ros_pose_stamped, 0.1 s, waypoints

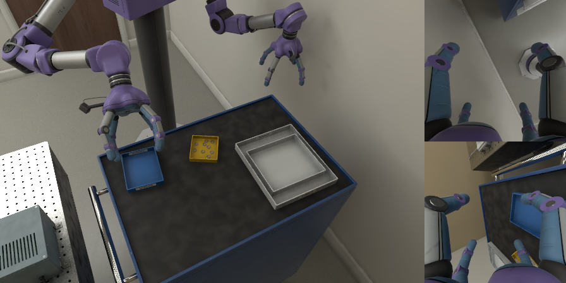R 639 -560 1087, 71 -39 -59, -2 82 -57, 152, tips 0 -86 179, 86 0 179, 0 86 179, -85 0 179. L 604 258 891, 0 0 -100, 0 -100 0, 195, tips 0 110 179, 110 0 179, 0 -110 179, -110 0 179. Camera 1148 -818 1756, -43 48 -76, 73 68 2
right_pose: {position: {x: 0.6389, y: -0.5601, z: 1.0870}, orientation: {x: -0.124, y: 0.883, z: -0.270, w: 0.363}}
right_gripper: {position: 0.1524}
right_thumb: {thumb_x: 0.0000, thumb_y: -0.0862, thumb_z: 0.1791}
right_index: {index_x: 0.0855, index_y: 0.0002, index_z: 0.1791}
right_middle: {middle_x: 0.0002, middle_y: 0.0858, middle_z: 0.1791}
right_ring: {ring_x: -0.0855, ring_y: 0.0000, ring_z: 0.1794}
left_pose: {position: {x: 0.6040, y: 0.2581, z: 0.8909}, orientation: {x: 1.000, y: 0.000, z: 0.002, w: 0.000}}
left_gripper: {position: 0.1954}
left_thumb: {thumb_x: 0.0000, thumb_y: 0.1098, thumb_z: 0.1788}
left_index: {index_x: 0.1099, index_y: 0.0000, index_z: 0.1788}
left_middle: {middle_x: 0.0000, middle_y: -0.1099, middle_z: 0.1788}
left_ring: {ring_x: -0.1099, ring_y: 0.0000, ring_z: 0.1788}

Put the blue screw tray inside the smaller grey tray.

right_pose: {position: {x: 0.6389, y: -0.5601, z: 1.0521}, orientation: {x: -0.124, y: 0.883, z: -0.270, w: 0.363}}
right_gripper: {position: 0.1528}
right_thumb: {thumb_x: 0.0000, thumb_y: -0.0864, thumb_z: 0.1791}
right_index: {index_x: 0.0853, index_y: 0.0002, index_z: 0.1791}
right_middle: {middle_x: 0.0002, middle_y: 0.0861, middle_z: 0.1791}
right_ring: {ring_x: -0.0859, ring_y: 0.0000, ring_z: 0.1793}
